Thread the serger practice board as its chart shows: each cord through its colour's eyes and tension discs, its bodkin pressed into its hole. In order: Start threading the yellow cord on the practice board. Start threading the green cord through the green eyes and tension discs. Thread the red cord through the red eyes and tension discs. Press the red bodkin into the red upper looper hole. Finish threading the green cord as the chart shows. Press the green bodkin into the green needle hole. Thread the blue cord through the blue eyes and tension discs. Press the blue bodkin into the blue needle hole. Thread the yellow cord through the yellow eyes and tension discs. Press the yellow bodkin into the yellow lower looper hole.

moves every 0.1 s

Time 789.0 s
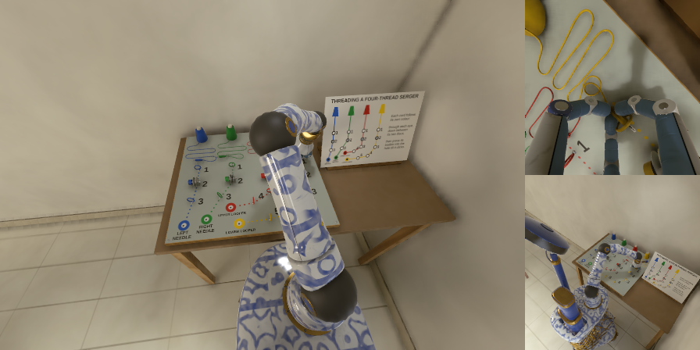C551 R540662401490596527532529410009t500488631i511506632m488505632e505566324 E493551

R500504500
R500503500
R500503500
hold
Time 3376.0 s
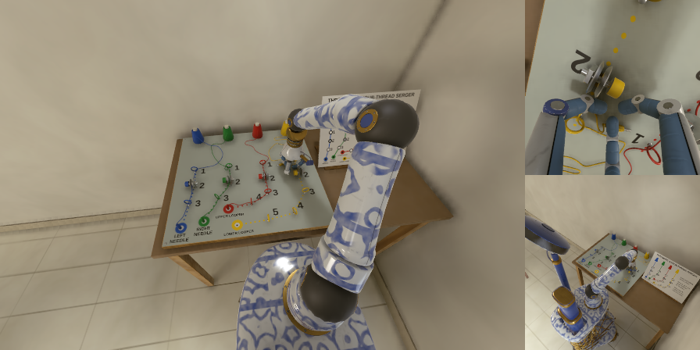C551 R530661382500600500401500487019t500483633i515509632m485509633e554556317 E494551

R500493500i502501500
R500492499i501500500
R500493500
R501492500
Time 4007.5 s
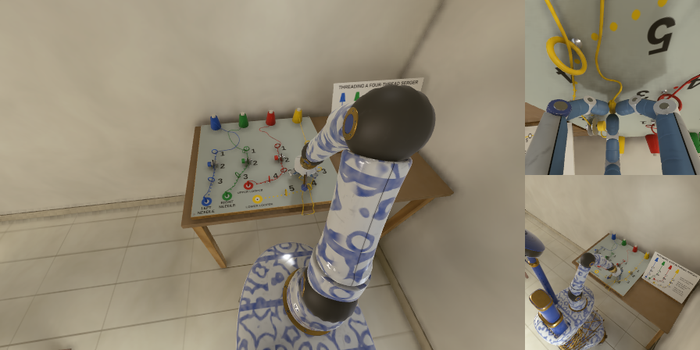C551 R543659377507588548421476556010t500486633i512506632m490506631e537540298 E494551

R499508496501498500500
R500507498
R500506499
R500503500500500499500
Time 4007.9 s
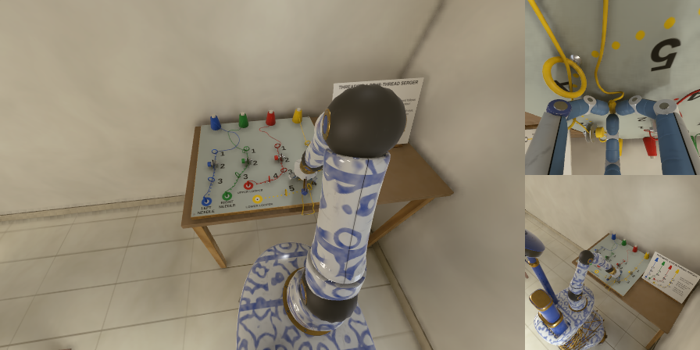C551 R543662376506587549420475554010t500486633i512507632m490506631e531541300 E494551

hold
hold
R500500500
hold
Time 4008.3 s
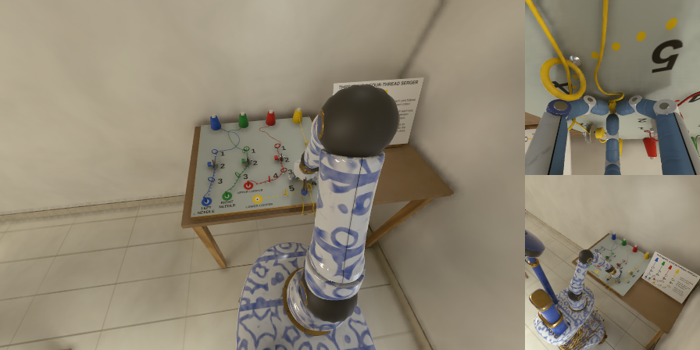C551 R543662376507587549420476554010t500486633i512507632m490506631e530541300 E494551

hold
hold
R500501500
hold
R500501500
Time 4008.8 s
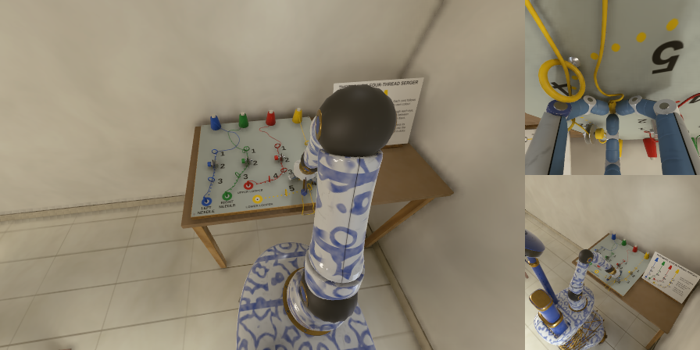C551 R543663376507587549420476554010t500486633i512507632m490506631e529541300 E494551

R500501500t500502498i498499499
R500501500
hold
hold
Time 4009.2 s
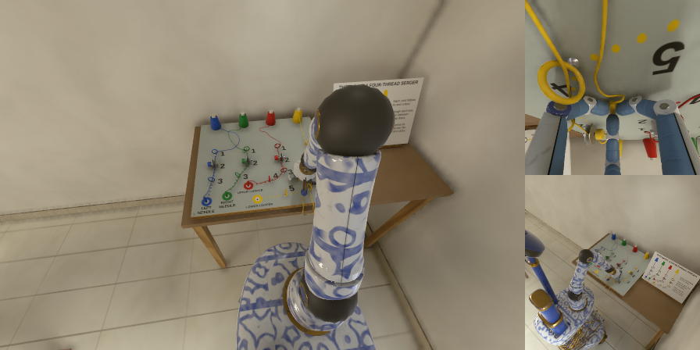C551 R543663376507587549420476554010t500487632i512507632m490506631e529541301 E494551

R500501500
hold
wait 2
R500501500
hold
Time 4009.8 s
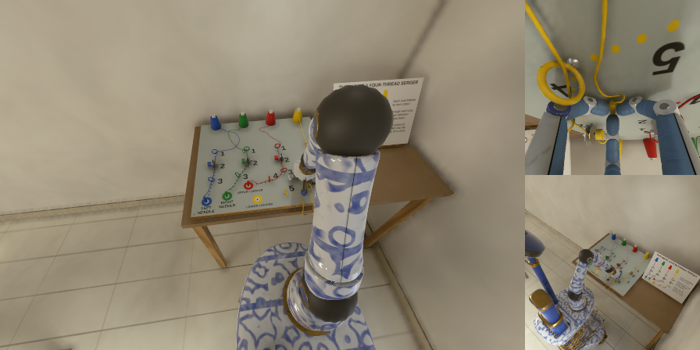C551 R543663376507587549420476554010t500487632i511507632m490506631e529541301 E494551

hold
R500500500
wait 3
Rt500501499
Rt500501500i500499500
Rt500499500i501500500m499500500
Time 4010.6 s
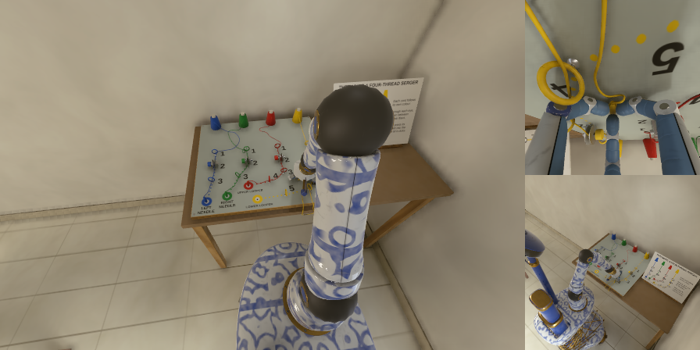C551 R543663376507587549420476554010t500487632i511507632m490506631e529541301 E494551

hold
hold
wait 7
Rt500498500i502501500m499501500
hold
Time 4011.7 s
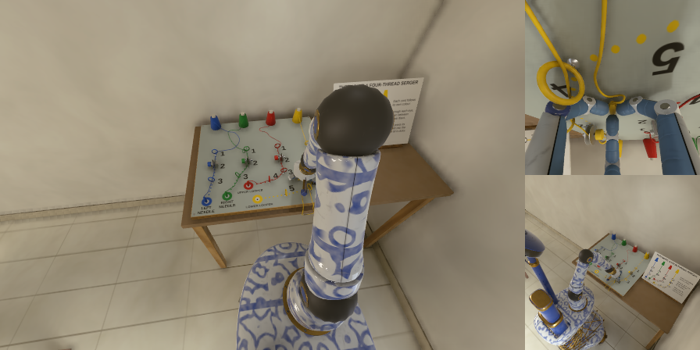C551 R543663376507587549420476554012t500485632i512507632m489506631e529541301 E494551

Ri503502500
hold
Ri502501501
hold
hold
Rt500498500i503501501m498501500
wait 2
Ri503501501
Rt500499500i503501501
hold
Rt500499501
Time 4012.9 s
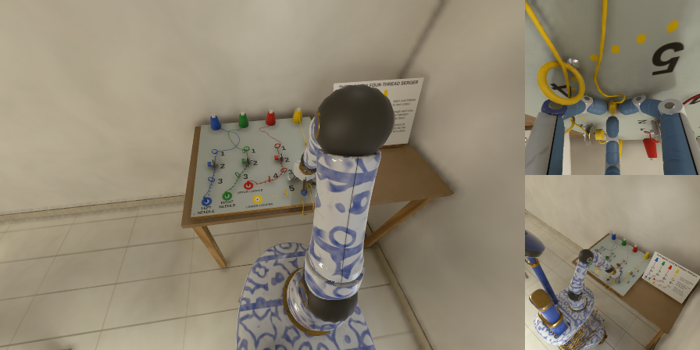C551 R543663376507587549420476554019t500482632i516510632m486508631e529541301 E494551

Rt500499501i503501502
hold
Rt500496501i505502502m497502501
Rt500495501i506502502
Rt500495501i506502502m497502501
Rt500495502i506501502m498501501
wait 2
Ri505501502
Rm499500500
hold
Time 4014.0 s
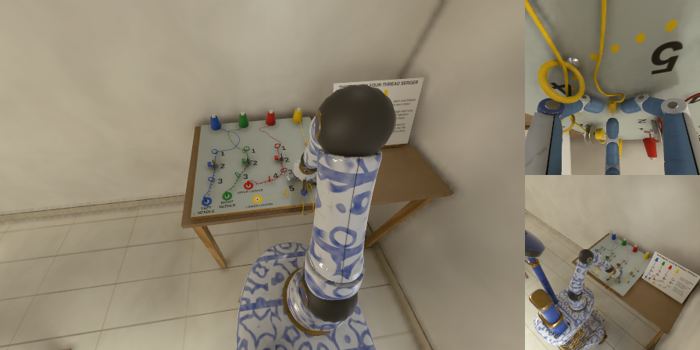C551 R543663376507587549420476554027t500478632i518511632m482510633e529541301 E494551

hold
R500501500499500501500t500498502
R500499500497500501500i505500502
R501498500495500500500t500498502i504500502
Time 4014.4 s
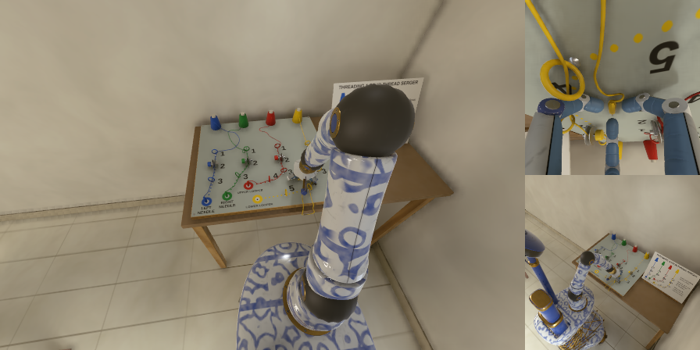C551 R543662376507589546420477555029t500477633i520511633m482510633e535541300 E494551

R501493501495500501500e545501495
R501487502493500501500t500501500i501499502
R502484503491500502500t500502499i497499499
R500485502488499502500i496499499
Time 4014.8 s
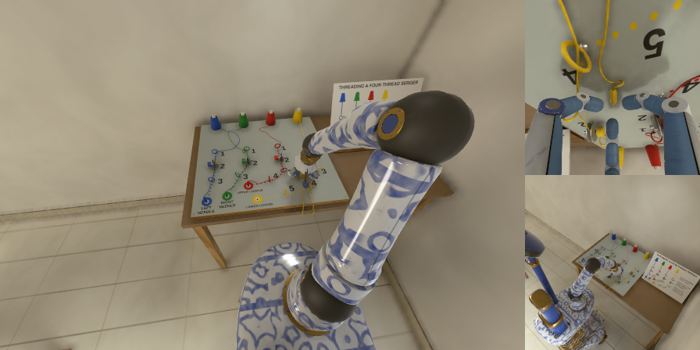C551 R543657376506594535420483558029t500478633i521511634m482510633e551542298 E494551

R500486502486499502500i496500498
R499488501486500503500t500501499
R500489501488500502500
R500493501492500501500
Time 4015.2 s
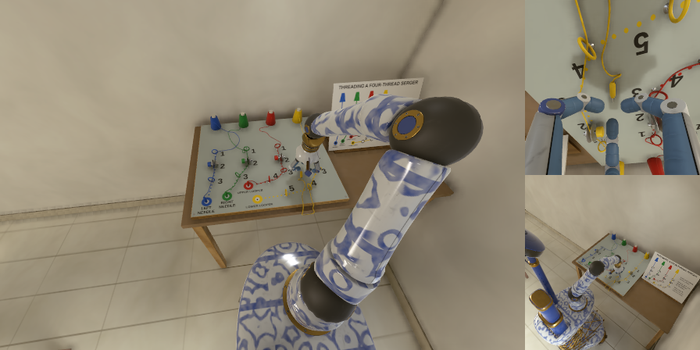C551 R543652376503599517420492560026t500479632i518511633m482510633e558545300 E494551

hold
R500500500
hold
Rt500501500i498499500m502499500
R501502506495500501500t500504500i496497500m504498500
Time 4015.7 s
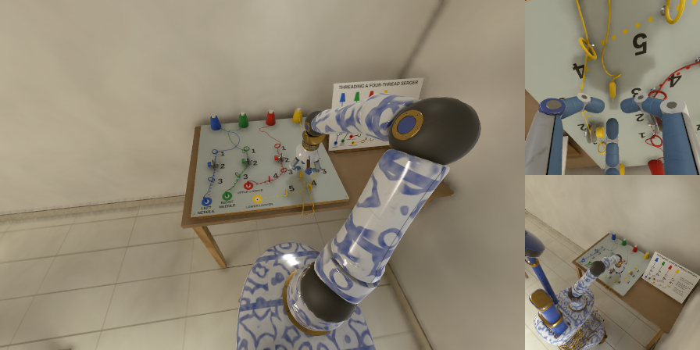C551 R543652376502599514420493560025t500479632i518510633m482510633e559546301 E494551

R501505512489501502500i496497500m504498500
R502511515486502502500t500504500i496497500m504498500
R502515515486502502500t500499500i499500499m501500499
R501512510490501501500t500501499i497499498m502499498
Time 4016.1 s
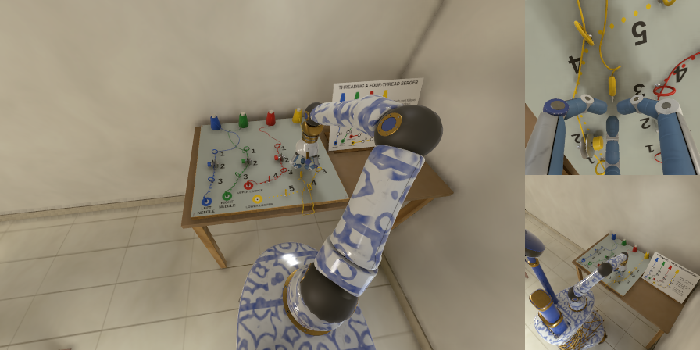C551 R543657382499600494422503562017t500483632i514508632m486508632e563556314 E494551

Rt500502500i499500500m501499500
Rt500501499i498499499m502499499
hold
Rt500500501i500500501m500500501
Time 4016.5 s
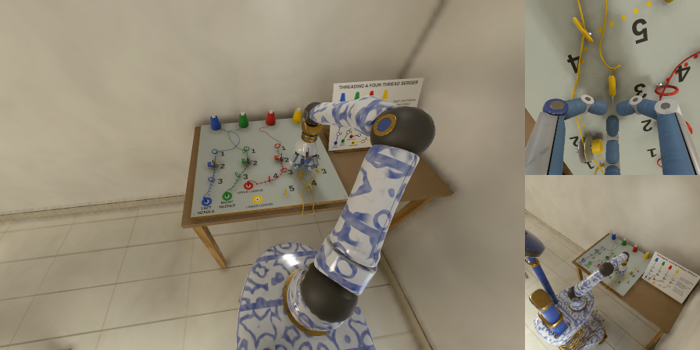C551 R543657382499600493422504562014t500484632i512507632m488507632e563559317 E494551

Rt500501500i499499500m501499500
hold
R500503500500499500500t500501501i500500501m500500501
R499507501500497500500t500501501
R499510501500497500500i501501501
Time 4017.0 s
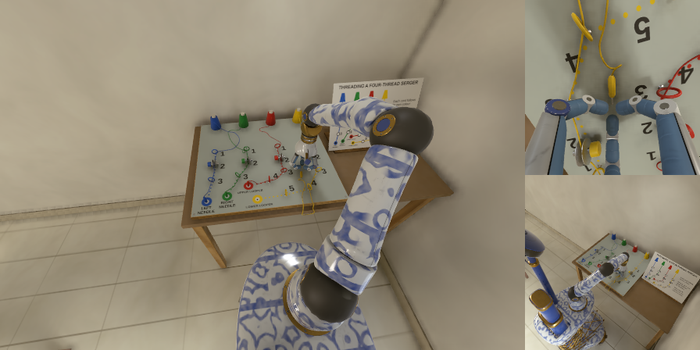C551 R543660382499600493420504560013t500485633i512507633m488507633e563559317 E494551

R500511501500498500500
R500510500
R500508500
R500506500
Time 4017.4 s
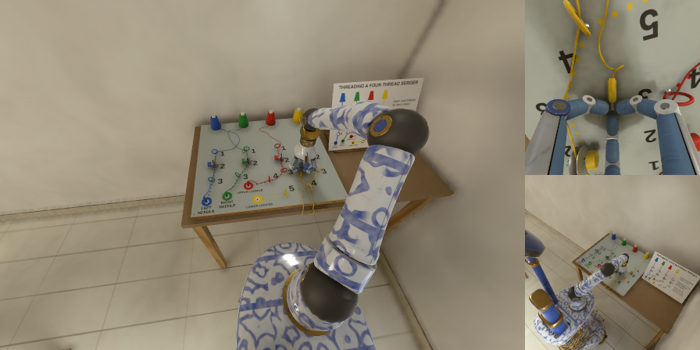C551 R543664383500600493420504559013t500485633i513507633m488507633e563561319 E494551

R500505500
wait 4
R500500500
R500500500500499500500m499501501
hold
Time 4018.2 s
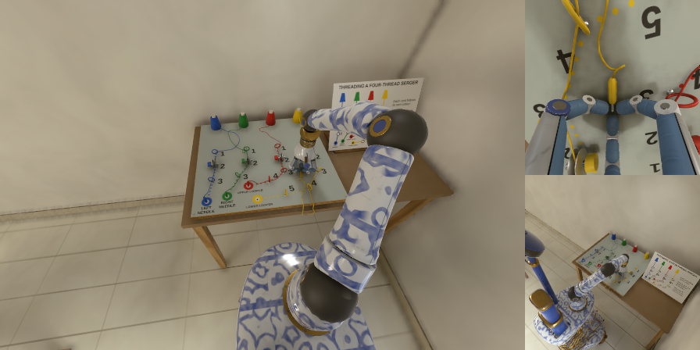C551 R543664383500600493419504559013t500485633i513507633m488507632e563562319 E494551

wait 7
Rm498501501
hold
hold
R500499500
hold
Rm500501501
Rm501500500
hold
hold
Rt500505500i495497500m505497500
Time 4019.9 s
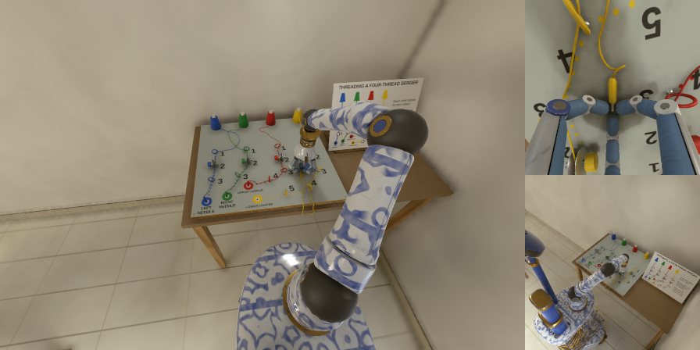C551 R543664383500600493419504559014t500485633i513507633m487508633e563562319 E494551

hold
Rt500505500
Rt500505500i495497500m505497500
Rt500505500i497498500m505497500
